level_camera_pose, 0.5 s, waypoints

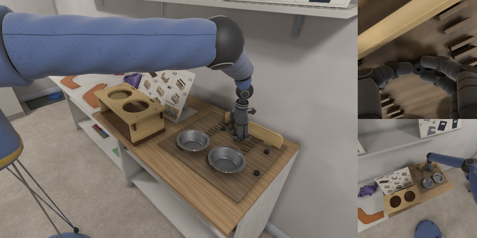R 297 672 836, 0 100 0, 22 0 -98, 12, tips 0 -19 158, 15 15 159, -15 16 160. Base. Camera 685, 0 56 83, 100 0 0
R574668459500600500522500402012t500500500i500500500m500500500 B500500500

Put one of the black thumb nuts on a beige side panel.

R559652466500600500540500408000t500508496i500494497m500492496
